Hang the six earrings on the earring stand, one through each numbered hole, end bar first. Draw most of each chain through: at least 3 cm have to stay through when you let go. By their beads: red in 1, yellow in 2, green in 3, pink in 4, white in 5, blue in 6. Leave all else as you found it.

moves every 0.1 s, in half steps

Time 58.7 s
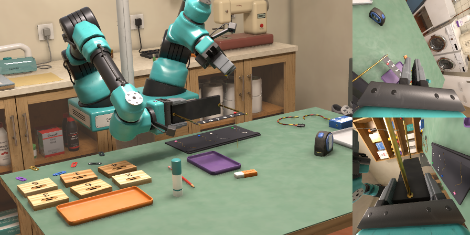C516 R500620680585501552499600500060 L535589665560556442469450419008

L502506498
hold
hold
hold
hold
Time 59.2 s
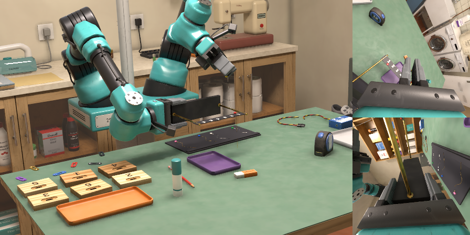C516 R500620680585501552499600500060 L536589665560556442469450419008

hold
hold
hold
hold
hold
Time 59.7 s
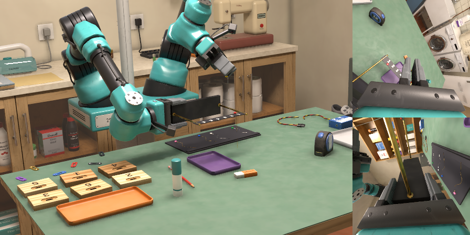C516 R500620680585501552499600500060 L536589665560556442469450419008

hold
hold
hold
hold
hold
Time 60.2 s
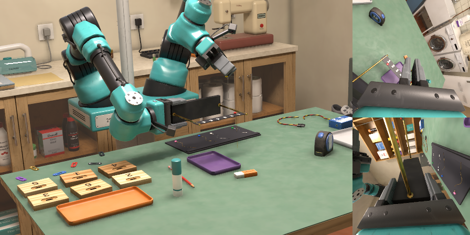C516 R500620680585501552499600500060 L536589665560556442469450419008

hold
hold
hold
hold
hold
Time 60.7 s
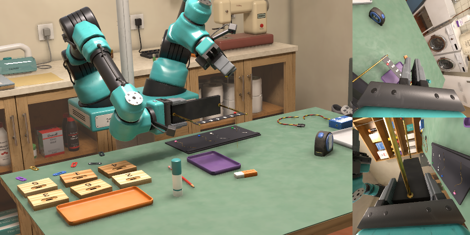C516 R500620680585501552499600500060 L536589665560556442469450419008

hold
hold
hold
hold
hold
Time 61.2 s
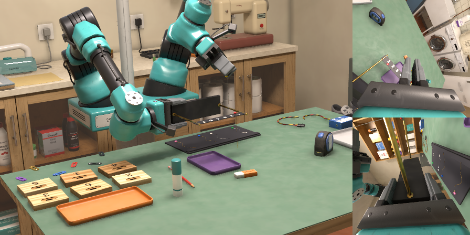C516 R500620680585501552499600500060 L536589665560556442469450419008

hold
hold
hold
hold
hold
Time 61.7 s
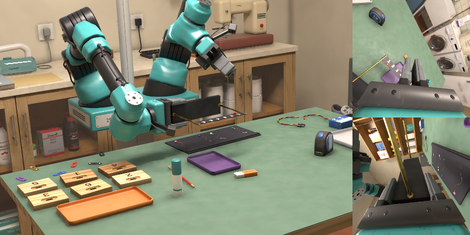C516 R500620680585501552499600500060 L536589665560556442469450419008

hold
hold
hold
hold
hold
L504500498
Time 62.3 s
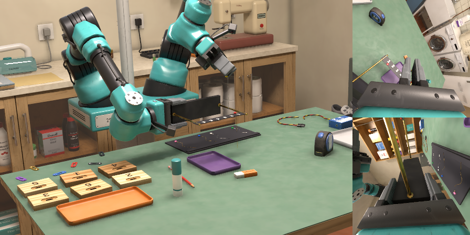C516 R500620680585501552499600500060 L536589665560556442469450419008

L506500499
hold
L502502500
hold
L500502500
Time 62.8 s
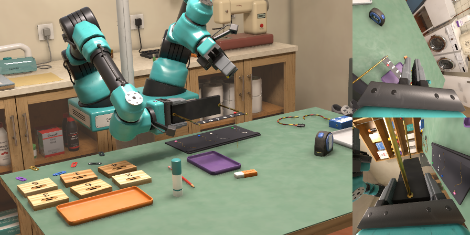C516 R500620680585501552499600500060 L537589664560556442469450419008

hold
hold
L498500500
hold
L500500500
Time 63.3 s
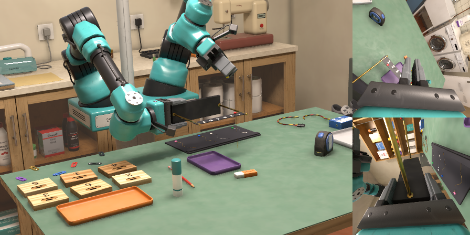C516 R500620680585501552499600500060 L536589664560556442469450419008

hold
hold
hold
L500500502
hold
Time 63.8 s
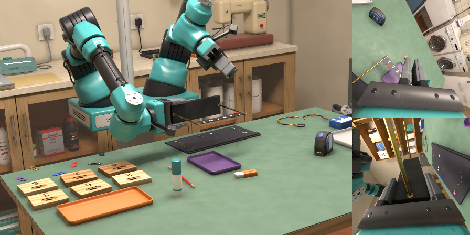C516 R500620680585501552499600500060 L536590665560556442469450419008

L500502502
hold
L500502500
hold
L500506500
L500510500
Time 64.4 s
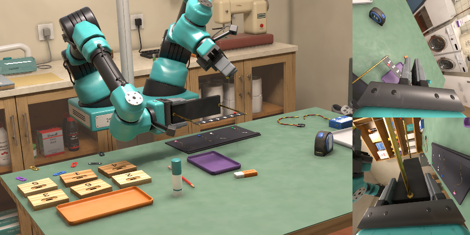C516 R500620680585501552499600500060 L536590665560556442469450419008

L500514500
L500518500
L500524500
L500530500
L500534500
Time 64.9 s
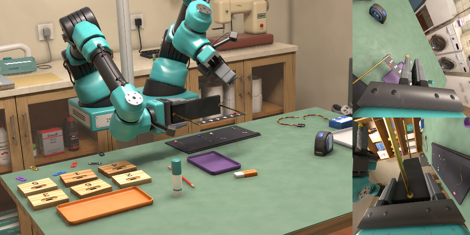C516 R500620680585501552499600500060 L536596665560556442469450419008

L500536500
L500532500
L500526500
L498514500
hold
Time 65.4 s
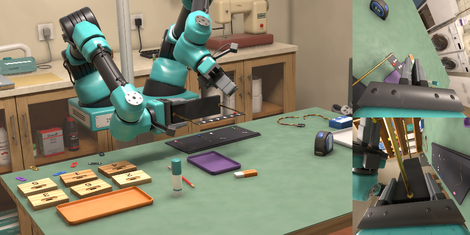C516 R500620680585501552499600500060 L536604665560556442469450419008

L500500500
hold
hold
L500502500502502498500
L500506500506506497500
L498512498511510495500
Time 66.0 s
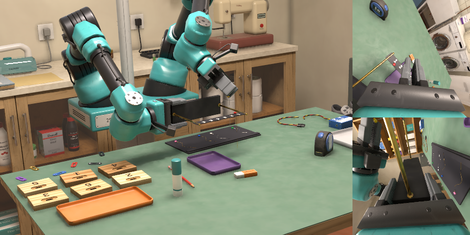C516 R500620680585501552499600500060 L536604665559556442467452419008

L498514496513514493500
L498518496517518492500
L498522498519520490500
L498524496521522490500
L500522496521520490500
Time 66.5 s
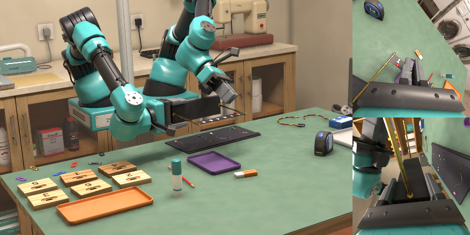C516 R500620680585501552499600500060 L536610664554562442450469419008

L500524496519520490500
L496524498517518492500
L498520498515514494500
L498516498511510495507
L500512500506508497500
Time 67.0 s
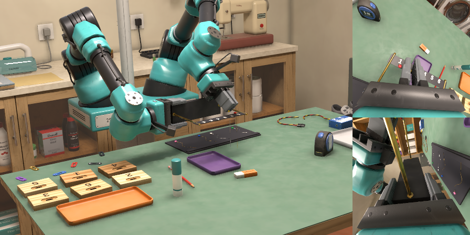C516 R500620680585501552499600500060 L535615663550566445436485424011

L500508500504504498500
hold
hold
L500498500
hold
hold
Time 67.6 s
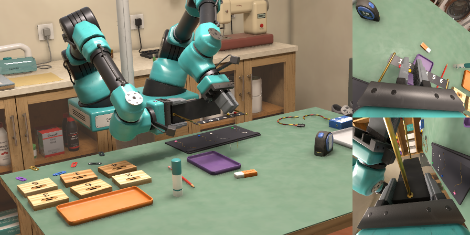C516 R500620680585501552499600500060 L535616663550567445435487425015

hold
hold
L498492504
L497486512
L499482526500502498500
L503482541502502498515
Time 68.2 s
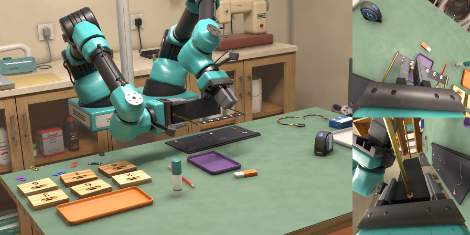C516 R500620680585501552499600500060 L535613667550567445434488426015

L507482559502502498500
L511486574502502498500
L516494586504504496500
L519502595504504496500
L523506599504504498500
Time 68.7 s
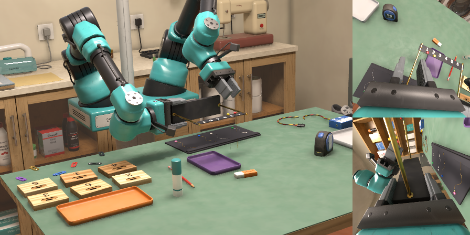C516 R500620679585501552499600500060 L539611690550567445431491428030

L524506602504504496500
L523506599504502496500
L523508599506502497500
L519514593506502497500
L516522586504504496500
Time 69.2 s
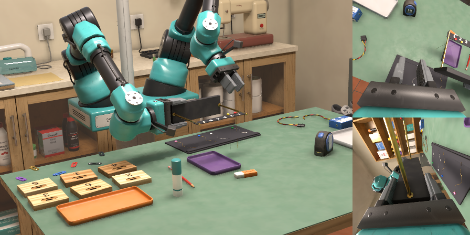C516 R500620680585501552499600500060 L545614716550568446429496430030

L510540572
L505556559504502498500
L497572542
L491582529502502498500
L488582519
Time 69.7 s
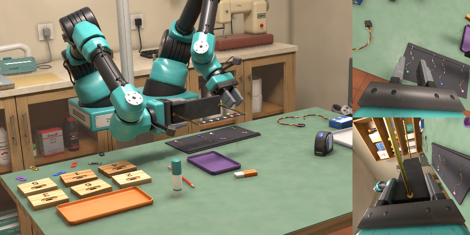C516 R500620680585501552499600500060 L545632729549568446427499432030

L488572513502500498500
L493554507502500498500
L495536505
L498518504
hold
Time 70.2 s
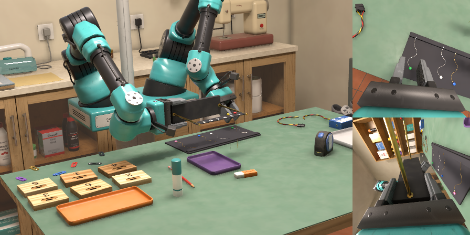C516 R500620680585501552499600500060 L543643731550568446427500432030

L500500500
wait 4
L500508496500500500488
L501518492
L503522492
L503520494
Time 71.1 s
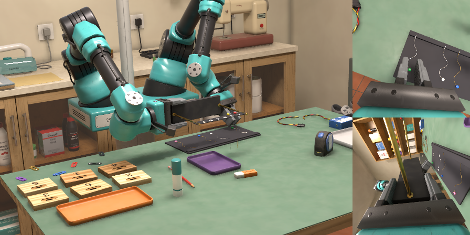C516 R500620680585501552499600500060 L544646729550568446427500432018

L500514496
L500510500
L500508500
L500506500
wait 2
L500502500500500500490
hold
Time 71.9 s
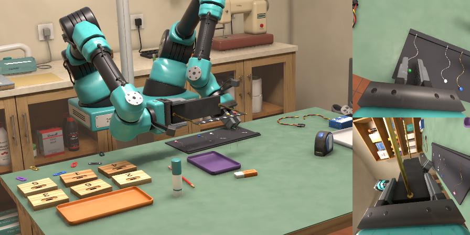C516 R500620680585501552499600500060 L544648729550568446427500432018

hold
hold
hold
hold
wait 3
L498502500500502500497
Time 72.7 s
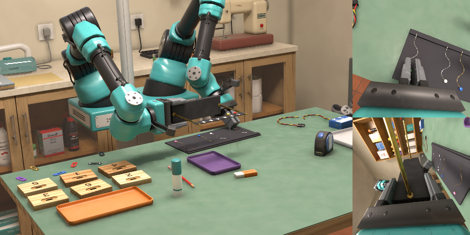C516 R500620680585501552499600500060 L544648729550568446427500432008

hold
hold
L500500500
L500494500500498502500
L500484498498496502500
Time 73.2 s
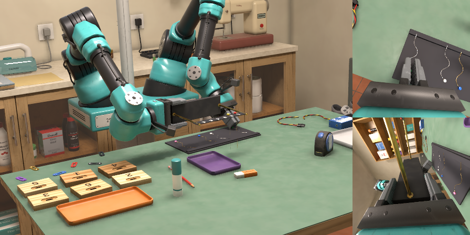C516 R500620680585501552499600500060 L544647729550568446427499431007

L498474496496496502500
L499460494494494503500
L499444490491490507500
L498428486487486509500
L498418482483484508500
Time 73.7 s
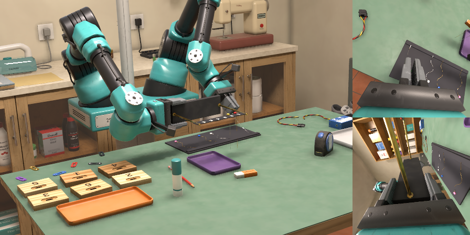C516 R500620680585501552499600500060 L543632726552566445434489425007

L499410478481482510500
L497406473480480512500
L494406467480480512500
L493408461480482512500
L491416453483484510500
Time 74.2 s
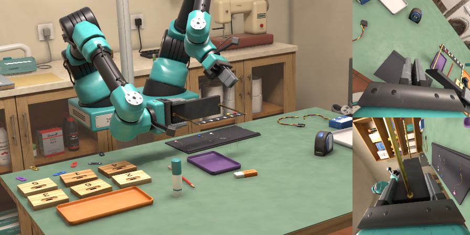C516 R500620680585501552499600500060 L542607717555561443451468419007

L489420442483486508500
L488430434487488507500
L486436428489490505500
L483446420491492505500
L484456418491492505500
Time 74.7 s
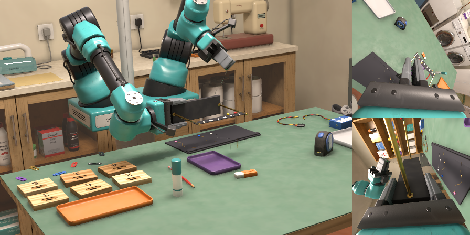C516 R500620680585501552499600500060 L538590697558558443462457418007

L484464416492494503500
L482474413494496501500
L482488413494496501500
L484498418494496503500
L485504426496496504500
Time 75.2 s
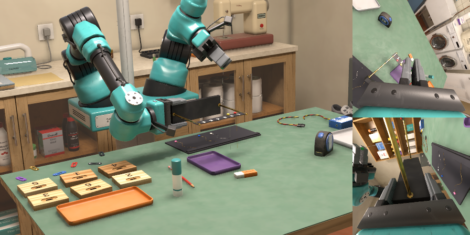C516 R500620680585501552499600500060 L533585674559557443467452419007

L486510434496496502500
L488514444
L491514459
L495510473498500500500
L496508483
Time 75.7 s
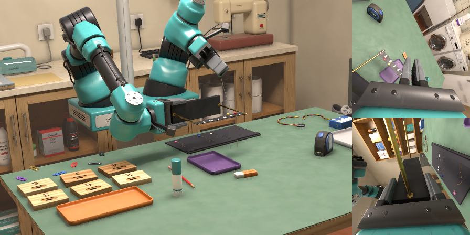C516 R500620680585501552499600500060 L530588662560556443469450419007

L499506490498500500500
hold
hold
L500500500
hold
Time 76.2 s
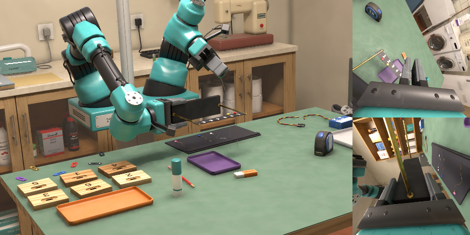C516 R500620680585501552499600500060 L530589661560556442469450419007

hold
hold
hold
hold
hold
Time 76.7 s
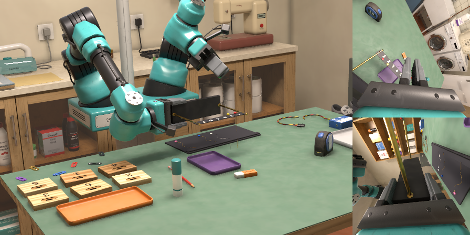C516 R500620680585501552499600500060 L530589661560556442469450419007

hold
hold
hold
hold
hold
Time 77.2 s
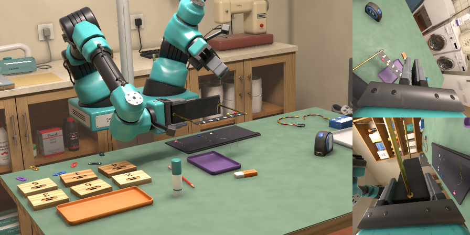C516 R500620680585501552499600500060 L530589661560556442469450419007

hold
hold
hold
hold
hold
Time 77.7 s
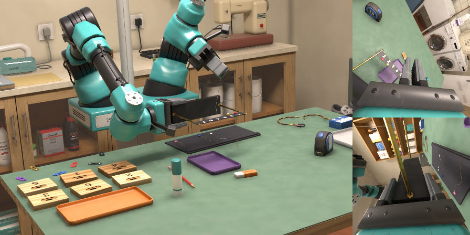C516 R500620680585501552499600500060 L530589661560556442469450419007

hold
hold
hold
hold
hold
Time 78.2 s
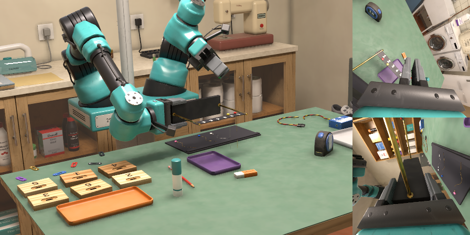C516 R500620680585501552499600500060 L530589661560556442469450419007

hold
hold
hold
hold
hold
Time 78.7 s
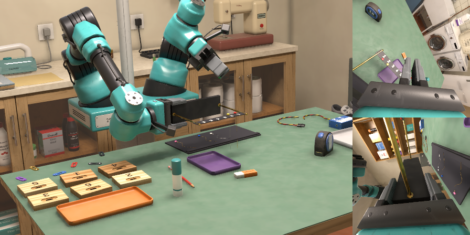C516 R500620680585501552499600500060 L530589661560556442469450419007

hold
hold
hold
hold
hold
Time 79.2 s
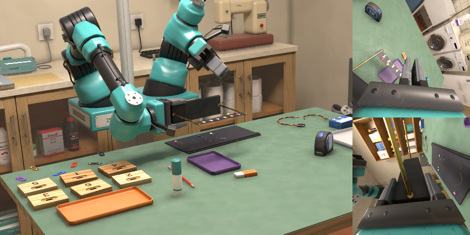C516 R500620680585501552499600500060 L530589661560556442469450419007

hold
hold
hold
hold
hold
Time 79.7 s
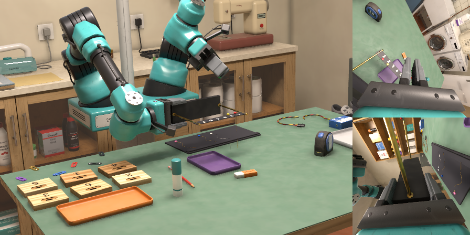C516 R500620680585501552499600500060 L530589661560556442469450419007

hold
hold
hold
L504502500
L508502501
hold
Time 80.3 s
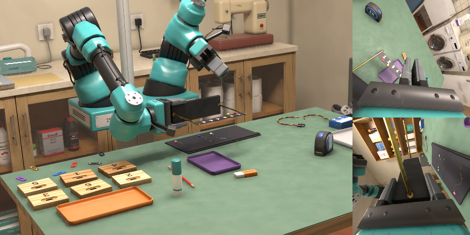C516 R500620680585501552499600500060 L531589661560556442469450419007

hold
L500502500
hold
L498502500
L498502500
